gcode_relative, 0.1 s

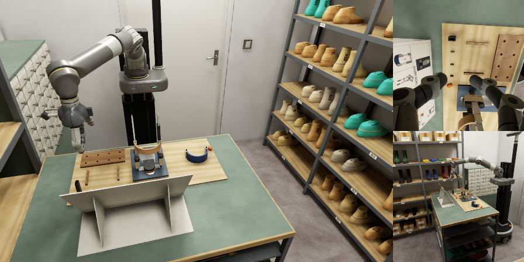R 715 -267 266, -1 0 -100, -100 1 1, 37, tips 0 -31 176, 30 125 157, 0 29 178, -30 125 157. Base. Camera 1594 -71 858, -80 25 -55, 27 96 4

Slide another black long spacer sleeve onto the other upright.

G91 G1 X4.5 Y-12.2 Z-23.1 A0.0 B0.0 C0.0 S37.5
